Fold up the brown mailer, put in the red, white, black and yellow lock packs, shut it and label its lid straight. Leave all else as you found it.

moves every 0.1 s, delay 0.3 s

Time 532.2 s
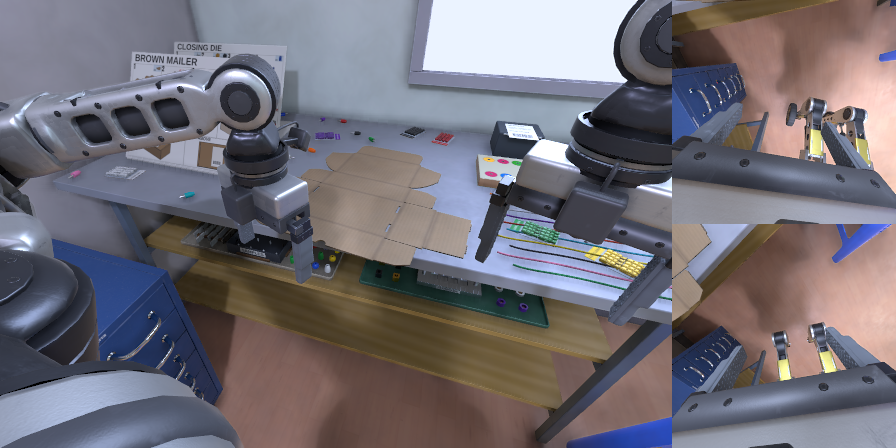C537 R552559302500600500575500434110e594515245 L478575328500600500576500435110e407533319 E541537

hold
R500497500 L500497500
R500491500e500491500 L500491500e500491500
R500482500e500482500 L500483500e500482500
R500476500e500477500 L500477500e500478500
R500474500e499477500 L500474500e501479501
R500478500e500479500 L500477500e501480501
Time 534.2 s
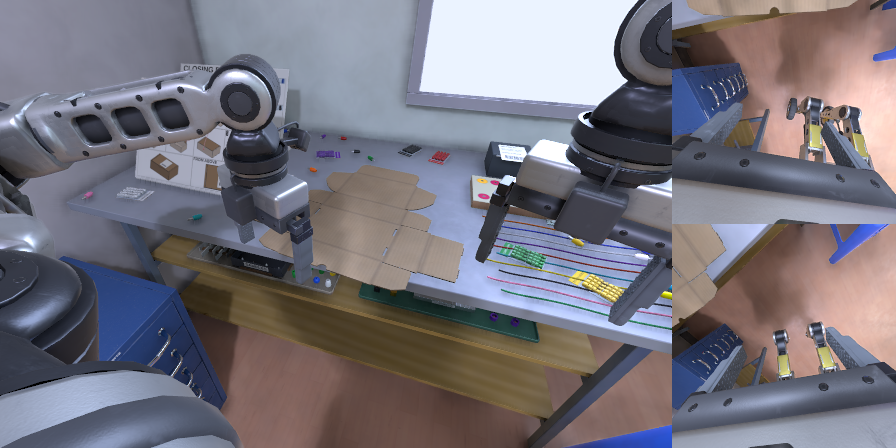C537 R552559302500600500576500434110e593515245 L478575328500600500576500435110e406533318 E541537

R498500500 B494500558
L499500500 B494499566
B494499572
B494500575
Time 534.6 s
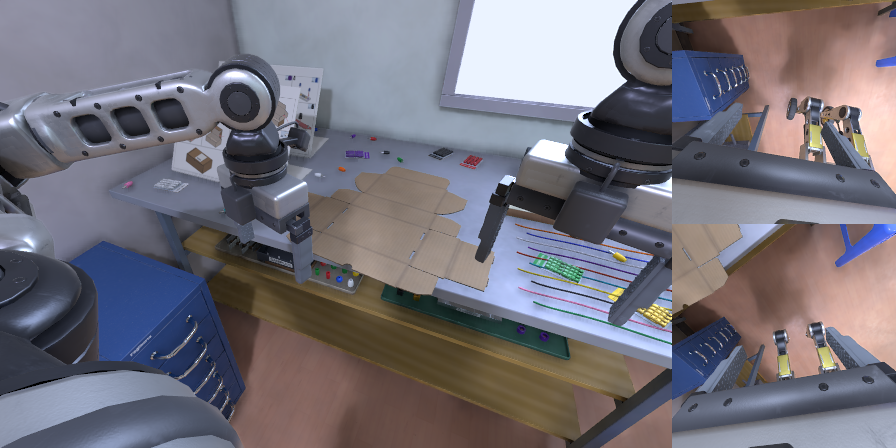C537 R552559302500600500576500434110e593515247 L477575328500600500576500435110e404533317 E541537

B493500575
R500500501 B493499574
L500499499 B493499570
B494500565
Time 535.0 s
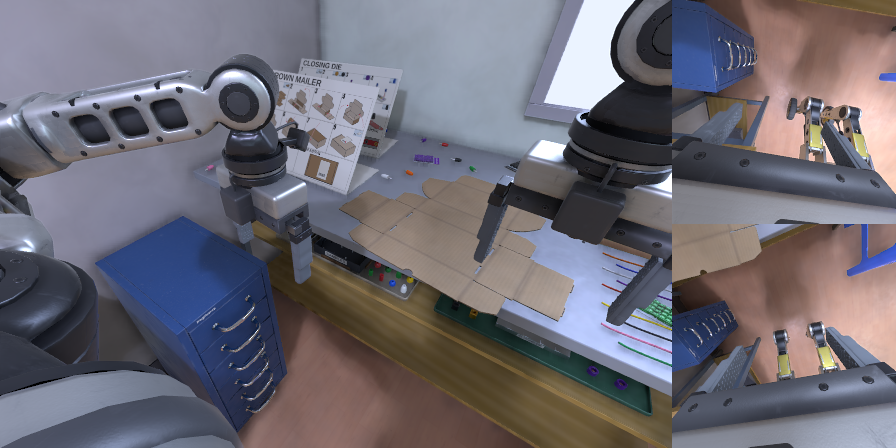C537 R551559302500600500576500434110e593515247 L477575328500600500576500435110e404532316 E541537

L500500500 B495500557
B496500548
R501500499 B497500537
L501500500 B498500524
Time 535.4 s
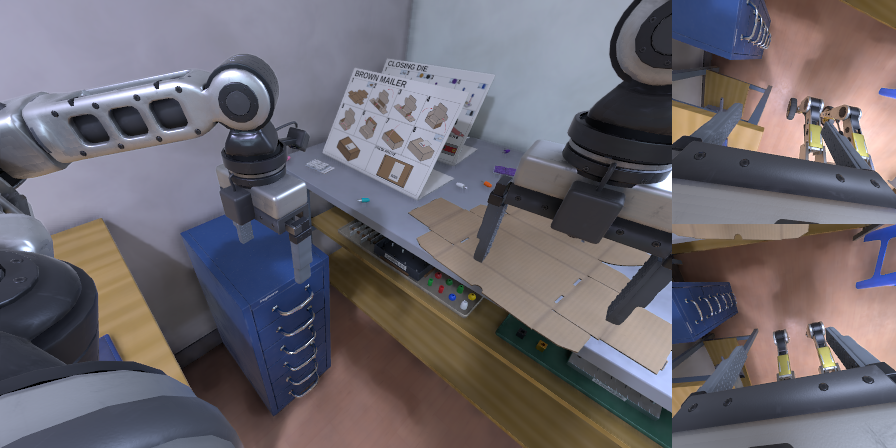C537 R551559302500600500576500434110e593515247 L477575328500600500576500435110e405532317 E541537

B499500511
R501500499 B504500501
L501500500 B513500496
R501500501 B525500492
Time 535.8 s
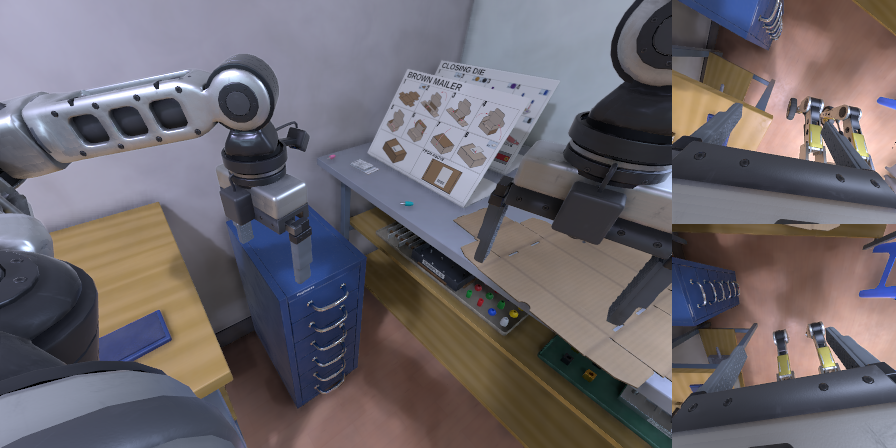C537 R551559302500600500576500434110e594515245 L477575328500600500576500435110e407533319 E541537

B537499489
B548499486
B556499483
B561499481
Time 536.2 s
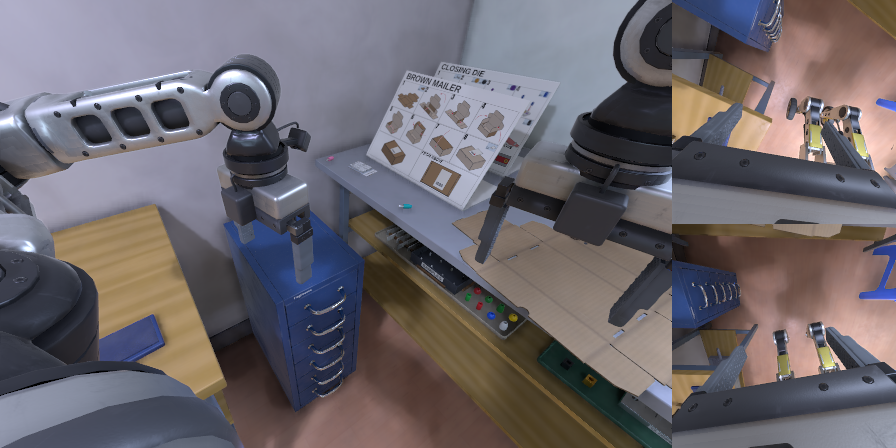C537 R552559302500600500575500434110e596515246 L478575328500600500576500435110e409533322 E541537

B563499481
B564499481
B563499481
B559499481
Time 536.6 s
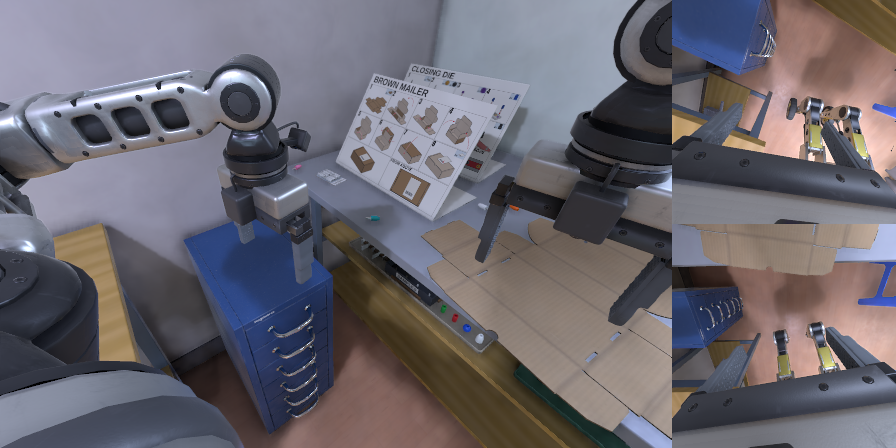C537 R552559302500600500576500434110e596515246 L478575328500600500576500435110e410533322 E541537

B553499483
B544499486
B534500490
B523500493
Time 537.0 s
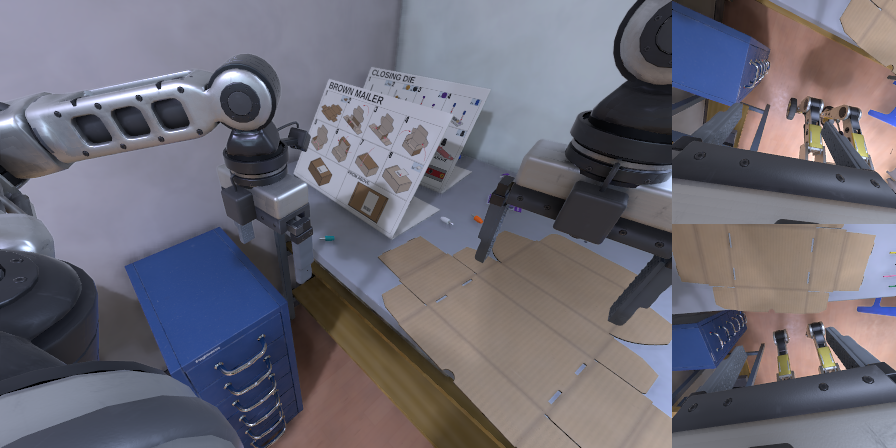C537 R551559302500600500576500434110e596515246 L478575328500600500576500435110e409533321 E541537

B511500497
hold
hold
hold
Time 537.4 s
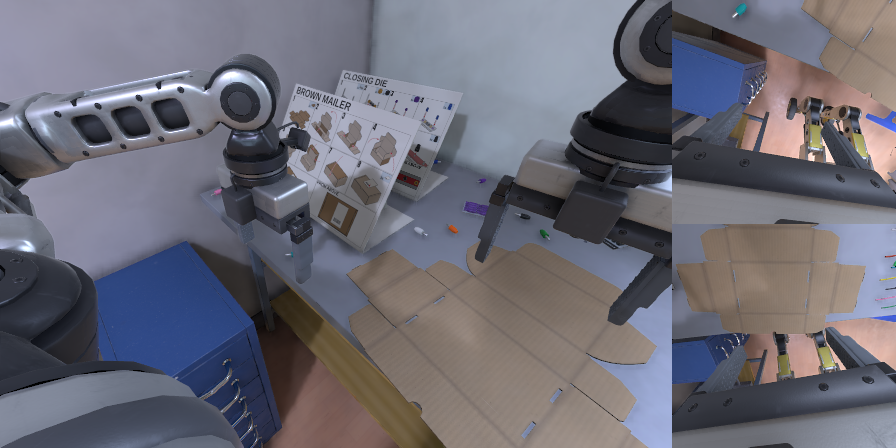C537 R551559302500600500576500434110e594515244 L478575328500600500576500435110e407533319 E541537

hold
hold
hold
E496501
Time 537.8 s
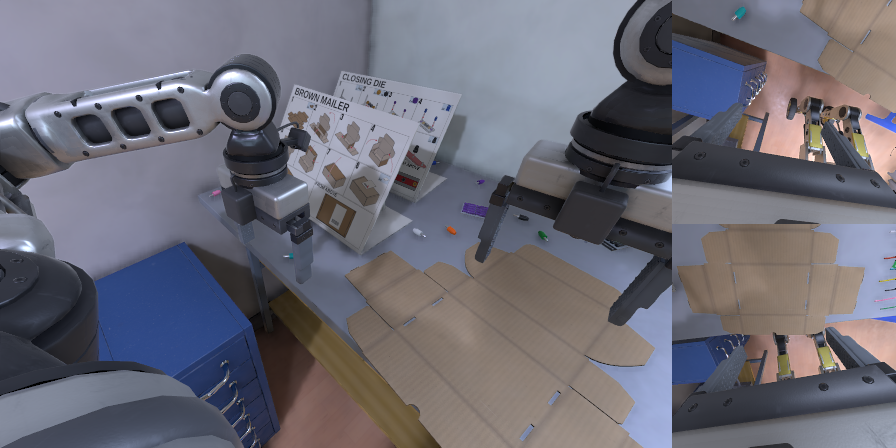C537 R551559302500600500576500434110e594515245 L478575328500600500576500435110e407533319 E541537

E477504
E446508
E413513
E391516
E386517
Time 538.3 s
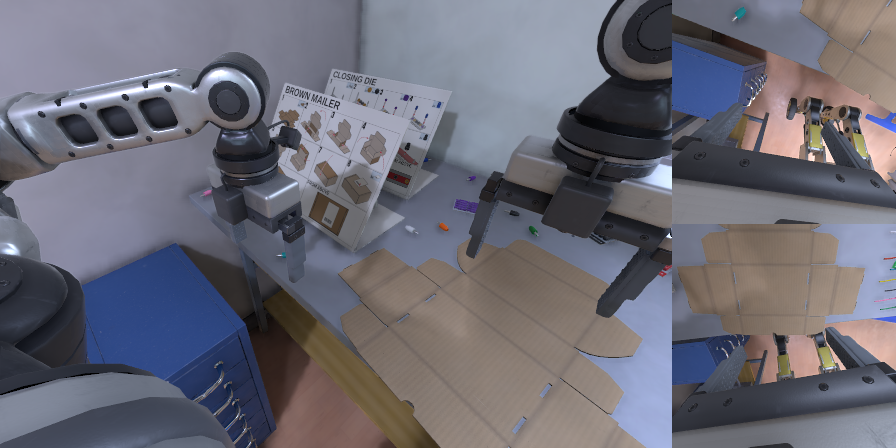C538 R545559306500600500581500441110e592515253 L469575326500600500581500441110e400532311 E536538

E401515
E433510
hold
hold
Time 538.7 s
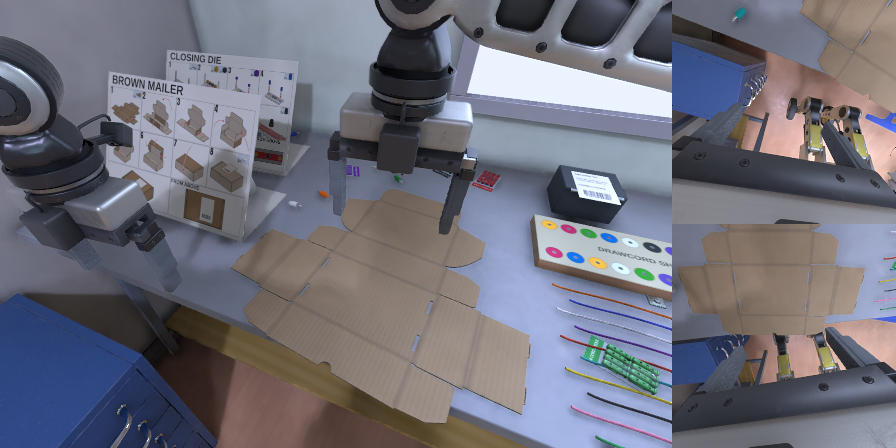C542 R505557319500600500599500483110e571513292 L428573303500600500599500484110e373531258 E510542

hold
hold
hold
hold
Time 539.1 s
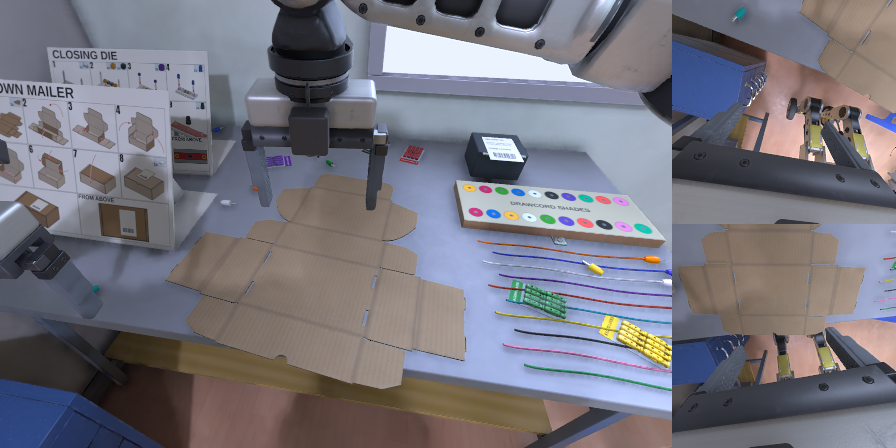C543 R494557319500600500600500496110e563513301 L420573294500600500600500496110e370530243 E503543

R499505497501497499495 L506503505501504499500
R499511494503493498483 L514507512502510497497
R498518490504488497500 L524513522503518495500
R497524486506484496486 L534517529504525494494
R495529483507480494500 L540520534506529493500
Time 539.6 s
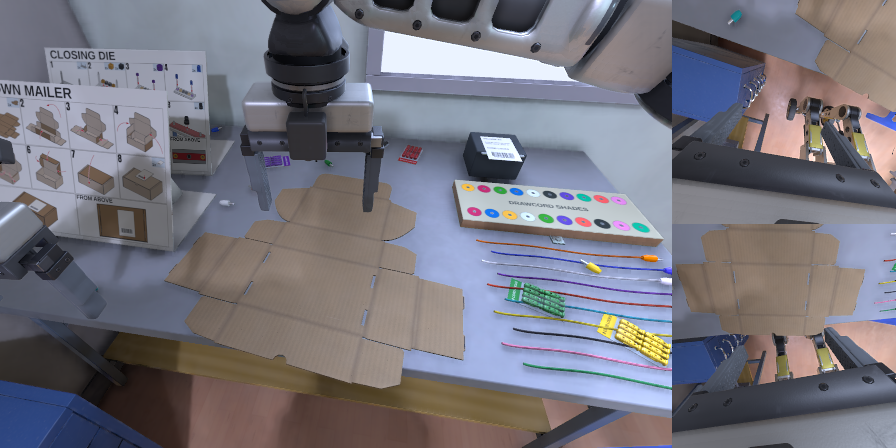C543 R494559318501600502600499501093e563513301 L423574296502600502599498489110e371532246 E502543

R495532481508478493484 L541521535506531492497
R494533480508476493500 L541521535506531492500
R494535480508476494484 L542521535506531491500
R494535480508476494500e484505501 L542521535506531491500
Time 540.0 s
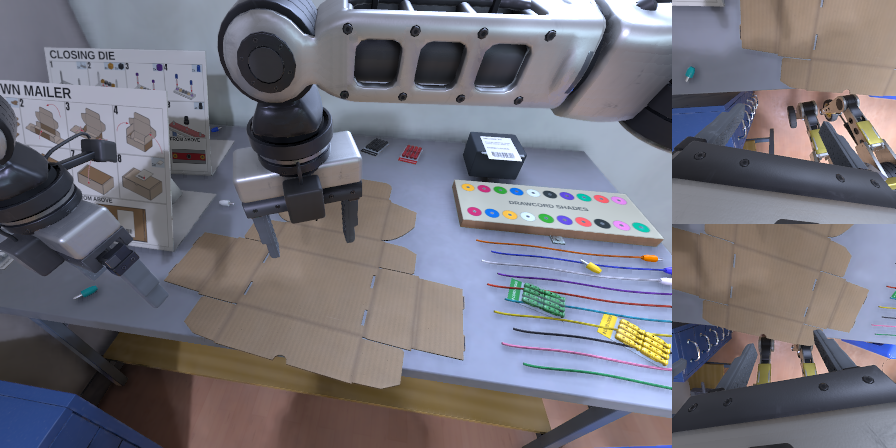C543 R492571311508599514595489528063e560517302 L439582310514599505586491449101e376541262 E502543

R493534480509476494484e482507501 L542521535507531492495
R493534480509476493500e479509501 L542521534507531492500
R493535479508476493486e476510500 L542521534506531492497
R493533480508476494500e474509498 L541521534506531492500
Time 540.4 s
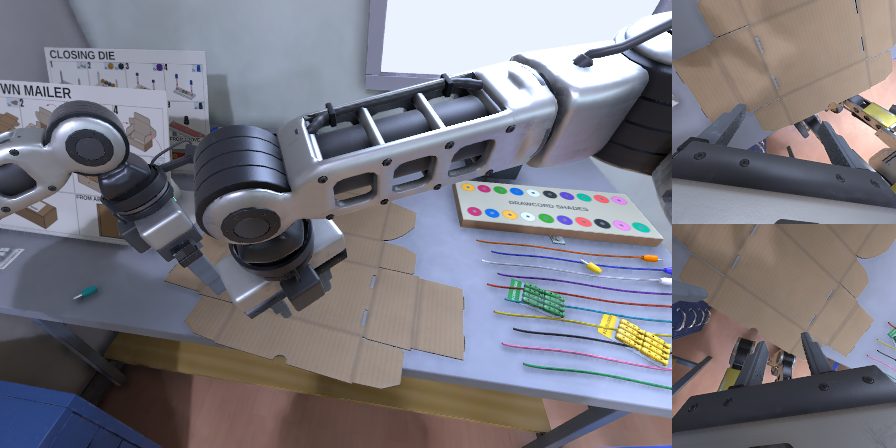C543 R489586302509595530577474558031e553520302 L457591325529596504551488415096e387550277 E502543

R493532480508477494491 L540520534506531492500
R494529482507479494500 L539520533506530492500
R494525485506482495494e479516496 L536518530506527492497
R496519488505487497500e487519498 L527513523505520494500
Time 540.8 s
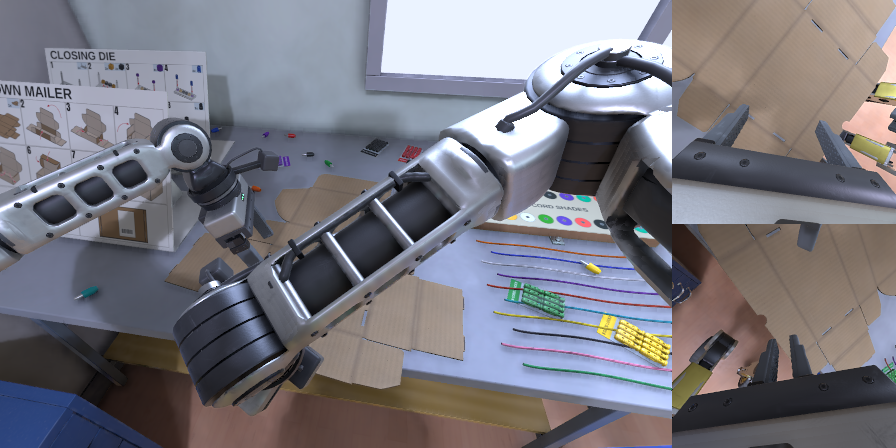C543 R486602293505589544549459577006e541525302 L475601340540592495506492400093e404558290 E502543

R497513492503491498500e492515499 L517508515503513496500
R498506496501495499500e497508499 L507504507502506498500e512502505
Le502497502
hold
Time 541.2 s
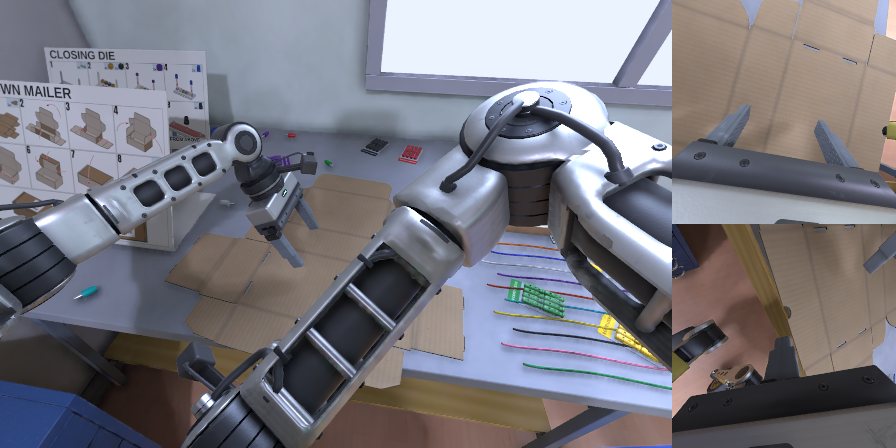C543 R484610288500586552530451582000e535531300 L487606350545588487473499404090e421559298 E502543

hold
R501504503e503507501 L500506500500500500500e499500500
R502508505e506513501 L501511499e502505499
R503511507e509517501 L501513499
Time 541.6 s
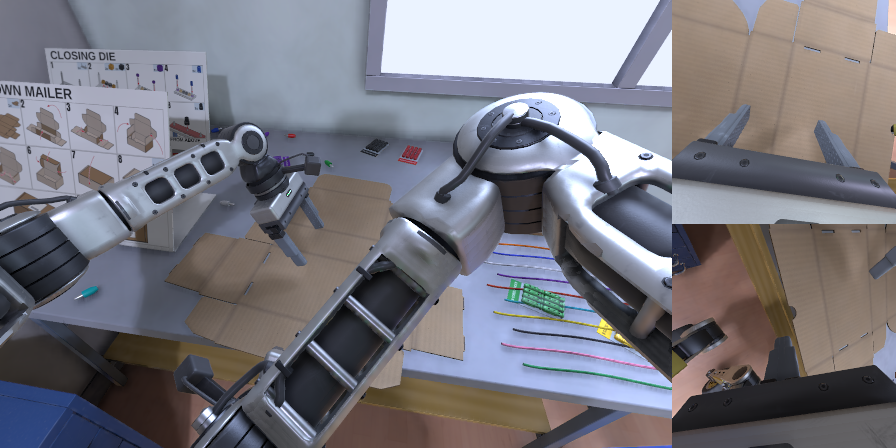C543 R484611288499586552528451582000e535532300 L488607350545588487472500404090e421559299 E502543

R503513508e506513500 L500514499
R503514508e505510500 L499514500
R503513508 L500513500
R502511508 L500511500
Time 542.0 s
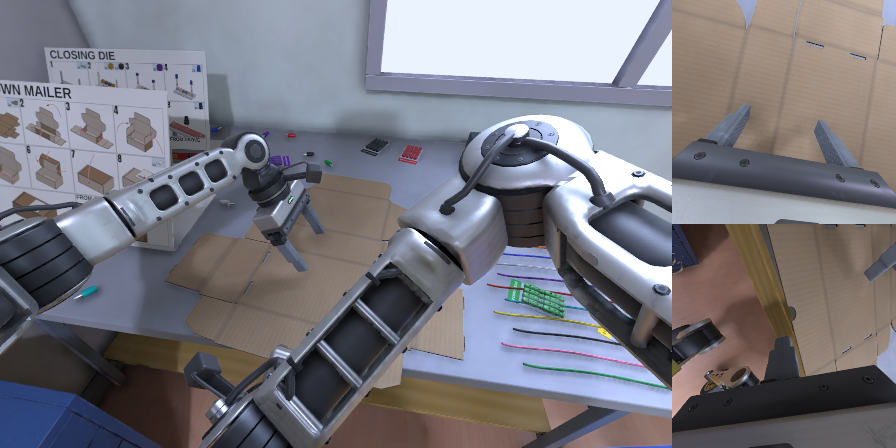C543 R485615291499586552528451582000e538537301 L488612350545588487472500404090e422561298 E502543

R502509507e506509500 L500513500
R501506504e505508500
R501502502500500500500e502503500
hold
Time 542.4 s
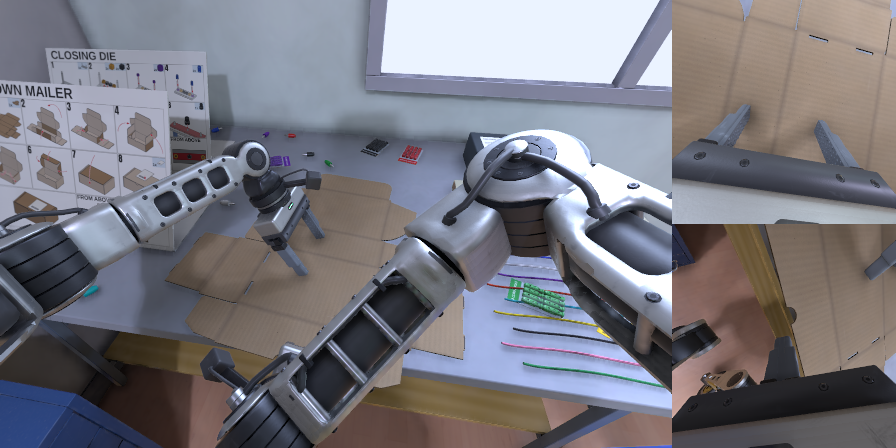C543 R486620294499586552528450582000e540541302 L488614351546588487472500404090e423562298 E502543

R500500501
R500500501
R501499504 L500512500
R502496507 L501511500
R502489507
R502482507
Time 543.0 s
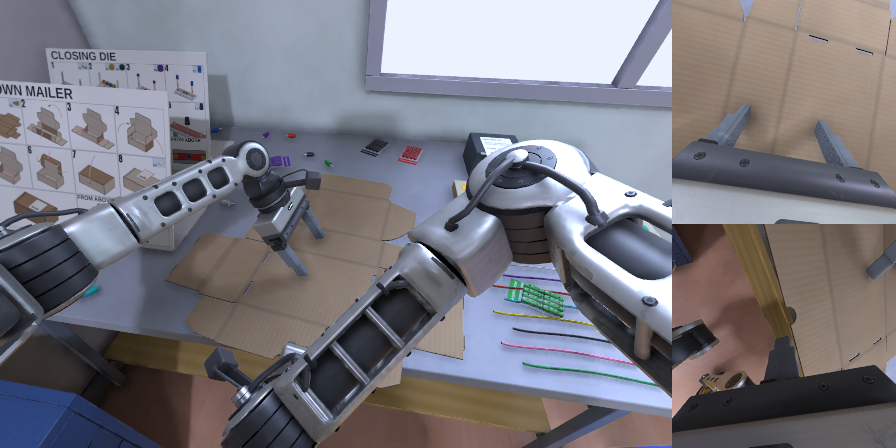C543 R486620295499585552528450582000e541542302 L488614351546588487472500404090e423562298 E502543

R503479511
R503478514
R504478517498501500500
R505479520496501500500
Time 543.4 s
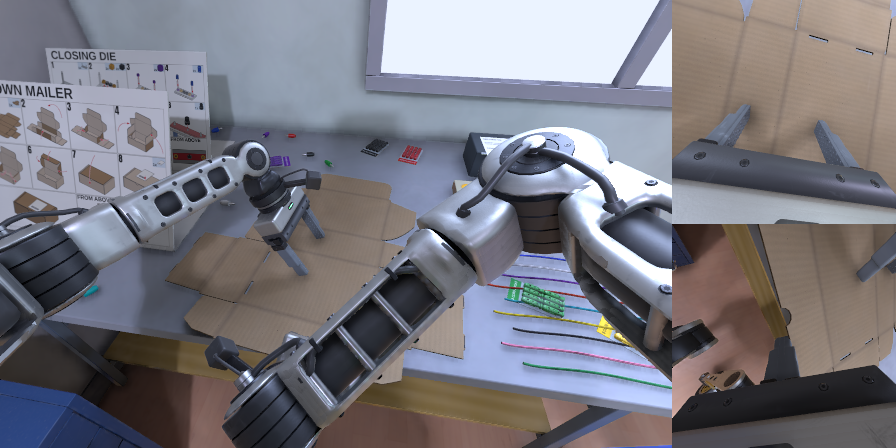C543 R487615296499586551528451583000e544537303 L488614351546588487472500404090e423562298 E502543

R506482526494500500500
R508486530492500500500
R509492533493501500500
R510498534494501500500
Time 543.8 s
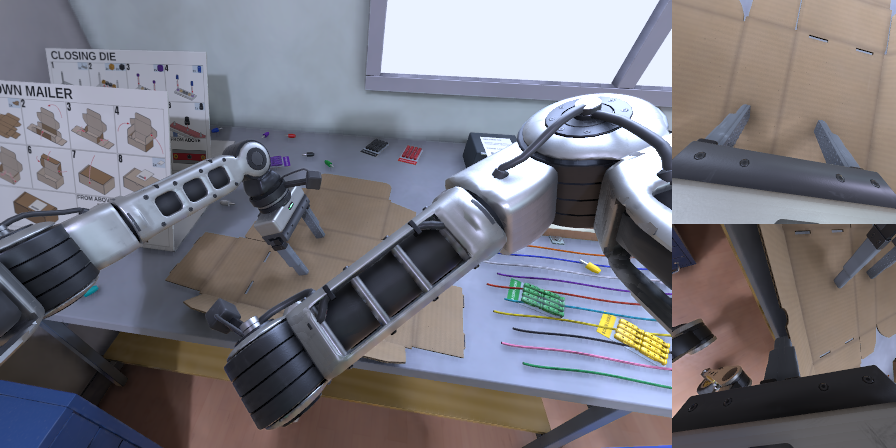C543 R489606302499588547528455585000e552531304 L488614351546588487472500404090e423562298 E502543

R510505534495501499500e514498499
R510511532495500499500e510502500
R508512525496500500500
R506511519498500500500
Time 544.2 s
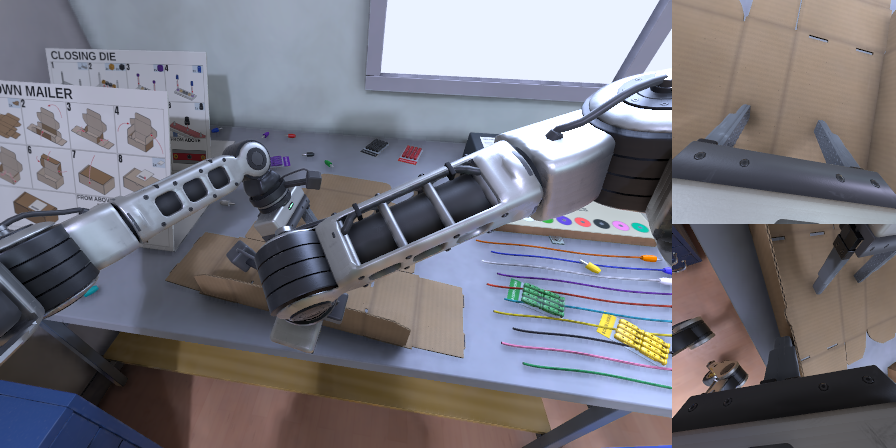C543 R492602315499593537528465589000e561528303 L488614351546588487472500404090e423562298 E503543

R503508511 L500511498
R502504507
hold
R502502504
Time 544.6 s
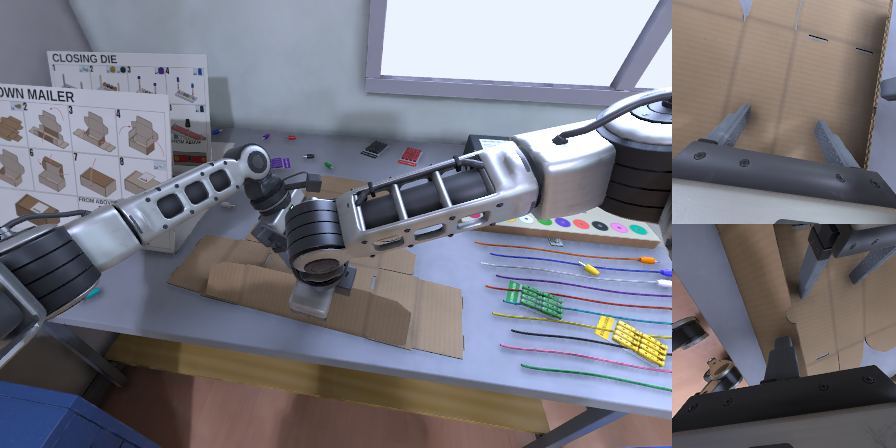C543 R494608323499595532528470591000e563532303 L488616351546588487473500404090e423562298 E502543

R500497499
R498492491500501500500
R495490477499502501500
R495491465498505503500
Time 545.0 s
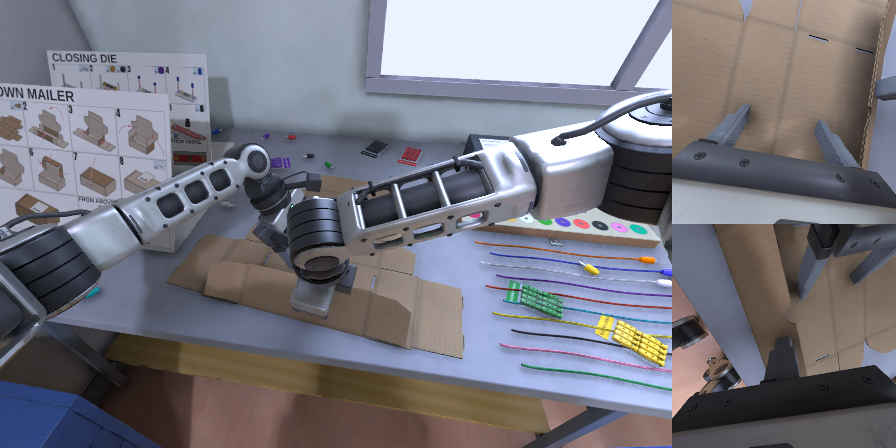C543 R494608323499595532528469591000e563531303 L488615351546588487473500404090e423562298 E502543

R504497464494515510500e515504499
R515502470489526517500e536510495
R524506473486530520500
R530507474485530520500
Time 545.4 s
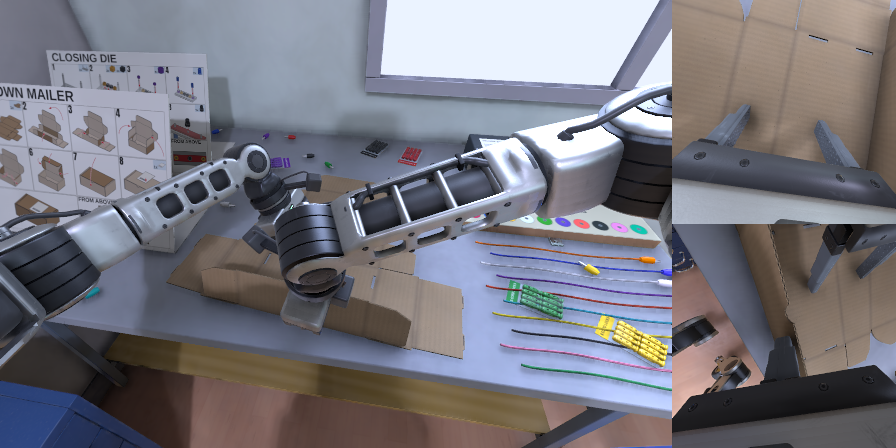C543 R493603311497595530535473590000e565531303 L488615351546588487473500404090e423562298 E502543

R536508475485530518500
R539510476486528516500
R531508482489521512500
R520505489493513508500
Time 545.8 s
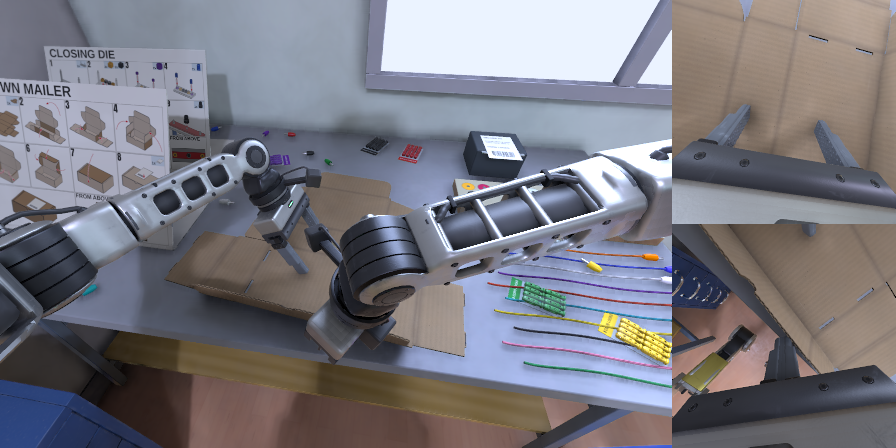C543 R504604299479597516574505567000e590538295 L488613351546588487473500404090e423562298 E502543

R509503496496507504500
R503502499
hold
hold
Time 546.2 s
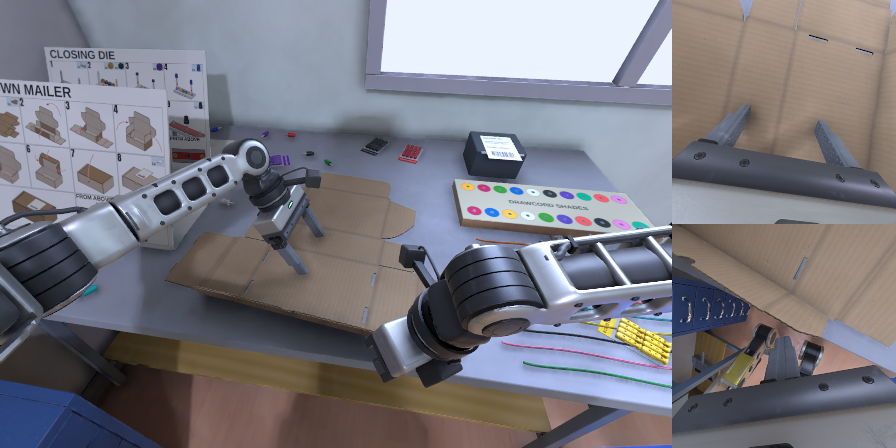C543 R516606292467594510587526542000e605542283 L488614351546588487473500404090e423562298 E503543

hold
hold
R500501502
hold
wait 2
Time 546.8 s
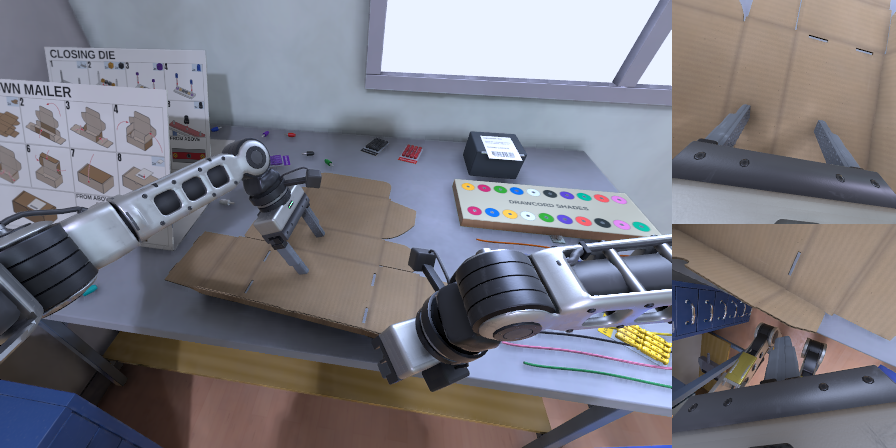C543 R516607292467594510587527541000e605542283 L488614351546588487473500404090e423562298 E502543

R503501508
R507501516500499500500
R512501526e506492495
R514502535e504491497
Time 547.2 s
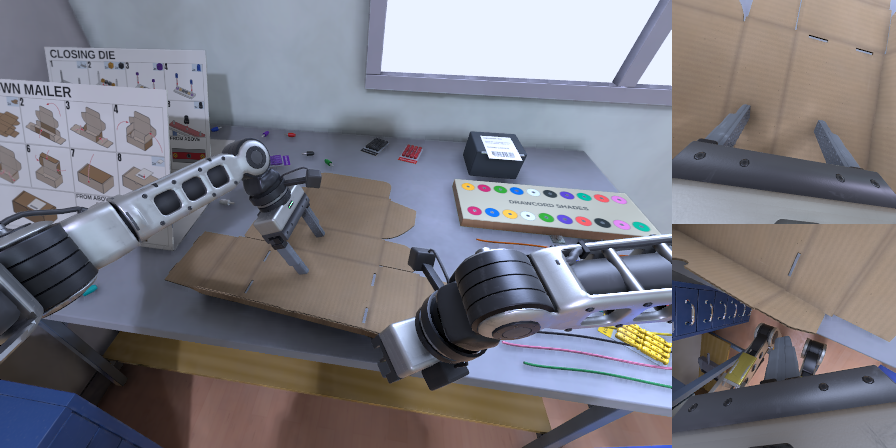C543 R517607293467594510587526541000e605542283 L488614351546588487473500404090e423562298 E502543

R509502540
R502502542
R488501539
R476500532
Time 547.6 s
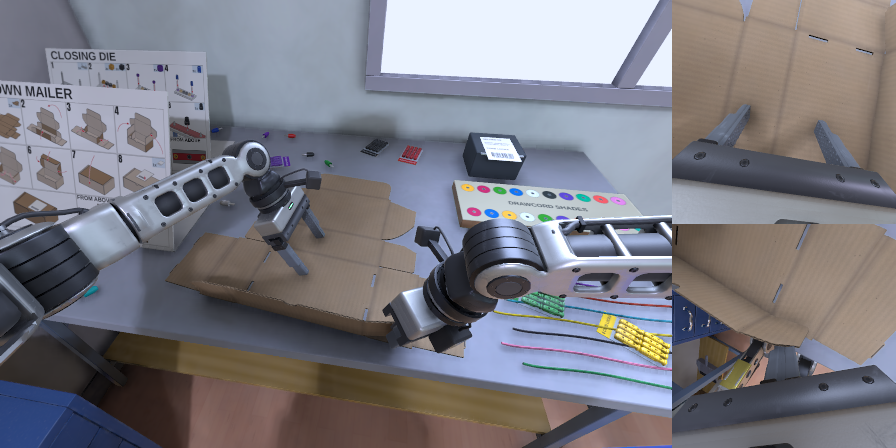C543 R521607307467594509587527542000e607539282 L488614351546588487473500404090e423562298 E502543

R466500519
R462501506e470501520
R467501493
R476501485
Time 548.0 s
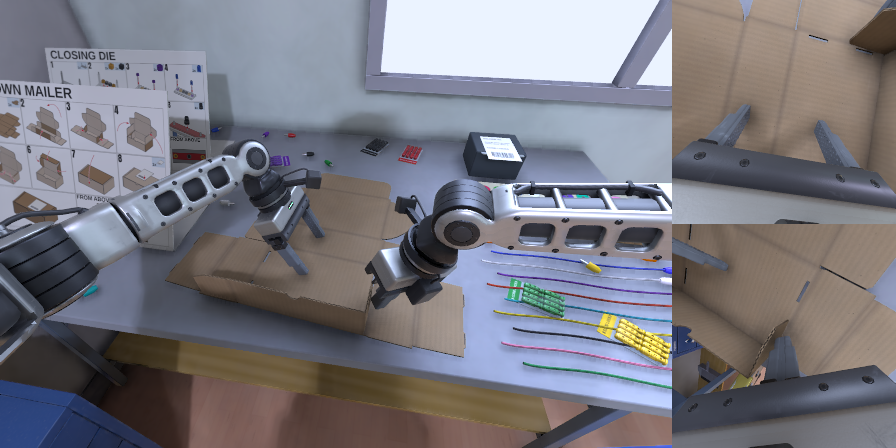C543 R512608320467594509587527542000e596541290 L488614351546588487473500404090e423562298 E502543

R483502483
R488502486
R494502492
R499501498
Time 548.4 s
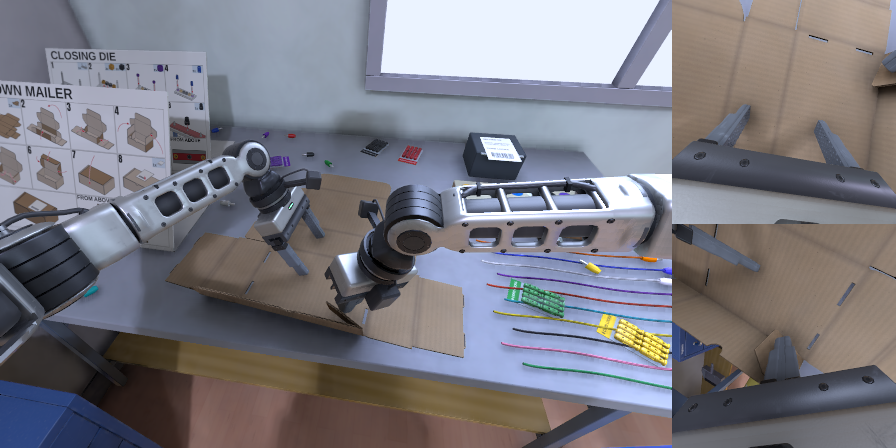C543 R501608315467594509587526542000e588542295 L488614351546588487473500404090e423562298 E502543

R505497505
R511492512
R519485518
R525477521
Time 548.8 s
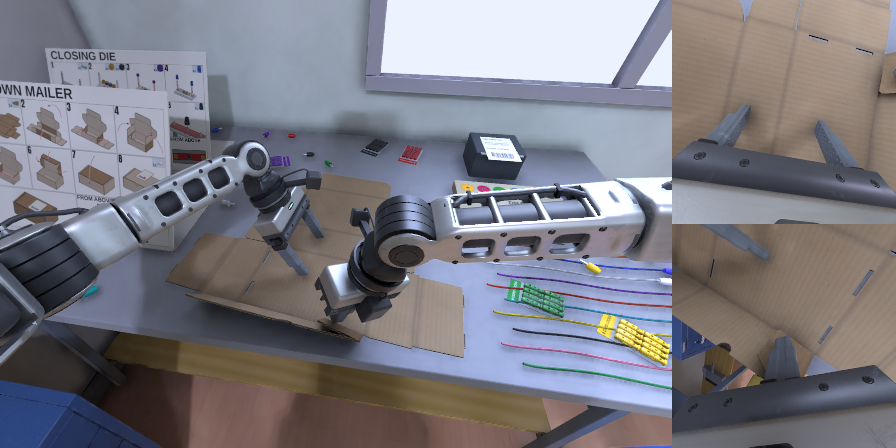C543 R500608313467594509587526542000e588542295 L488614351546588487473500404090e423562298 E502543

R528470516500501499500
R531469512499504498500
R536488519497514494500e513486492
R541510530495524490500e505492497
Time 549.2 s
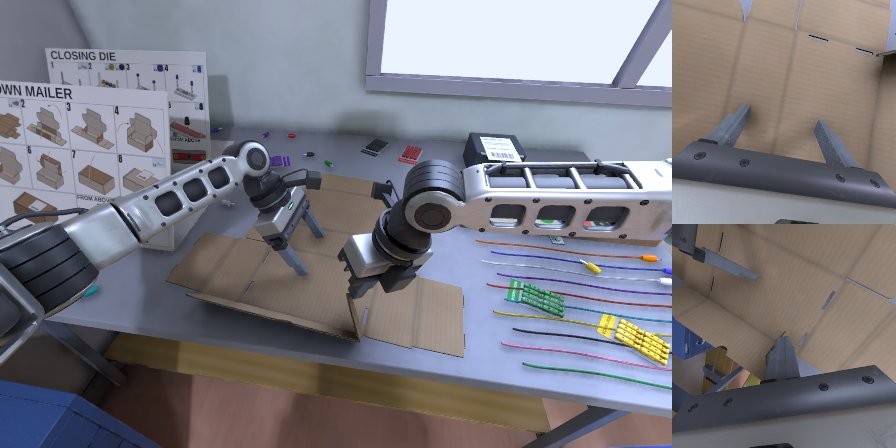C543 R510598321467594510587526542000e595536292 L488614351546588487473500404090e423562298 E502543

R543523535494529488500e496498503
R542525536494529488500
R539525534494528489500
R535524529495525490500
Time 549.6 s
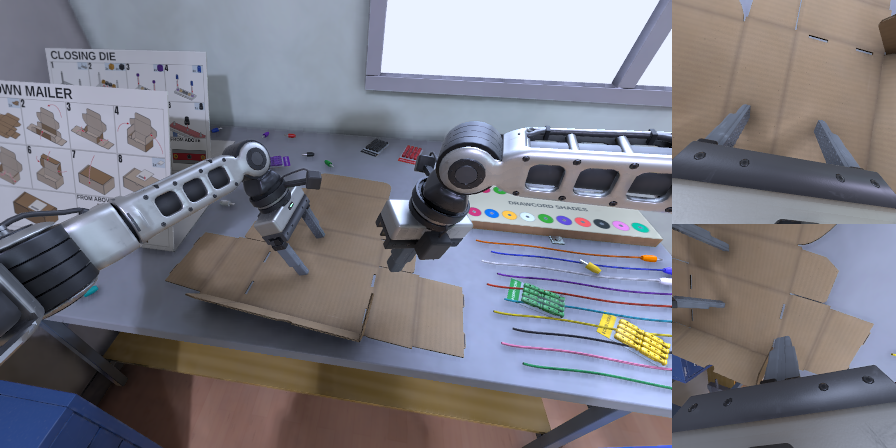C543 R527599331483598511598516511000e598532290 L488614351546588487473500404090e423562298 E502543

R524522520497517493500
R512521511499509496500
R504521505
R500520502
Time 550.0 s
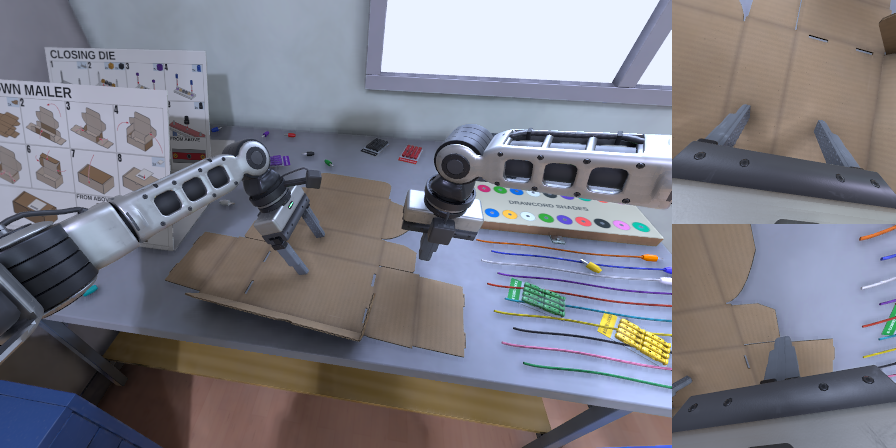C543 R542608343500600507597502475000e593535293 L488614351546588487473500404090e423562298 E502543

R496513502500500500500
R492507503
R490503504
R489503504
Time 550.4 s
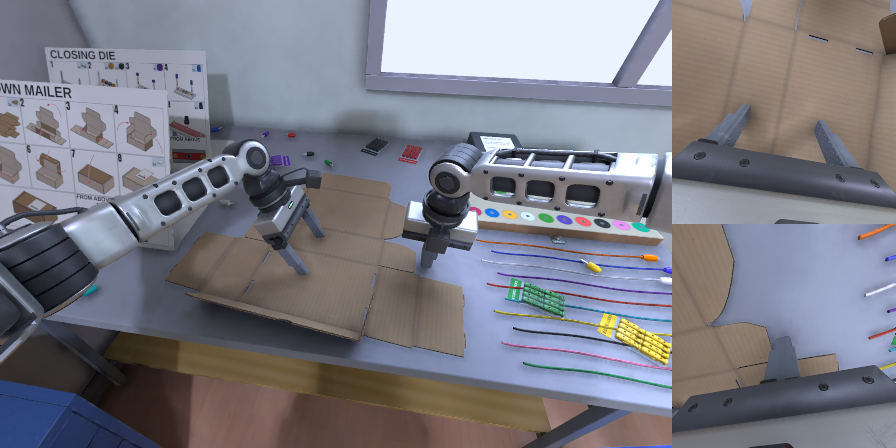C543 R542616345502600507596500473000e591539294 L488614351546588487473500404090e423562298 E502543

hold
R493502502
R493499502
R493495502
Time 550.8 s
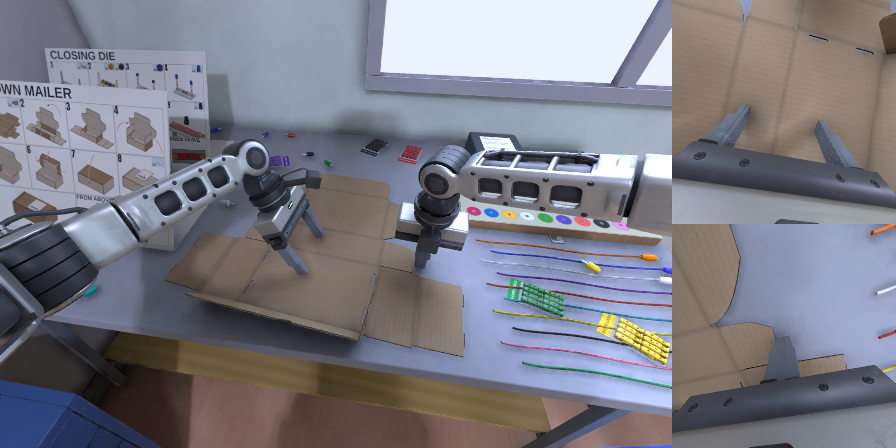C543 R540616346503600506596499472000e588540295 L488614351546588487473500404090e423562298 E502543

R491488503502499506500e505494498
R489483503503499512500e514493493
R487482504505499519500e523499487
R484484504507499524500e528504482
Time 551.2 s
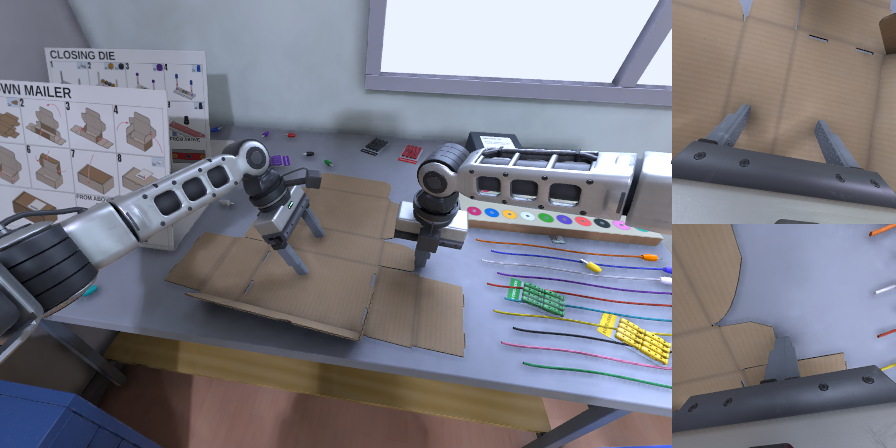C543 R540614346501600507596501472000e589539295 L488614351546588487473500404090e423562298 E502543

R478485506507498524500
R472487508506498521500
R470494509
R471498509500500500500
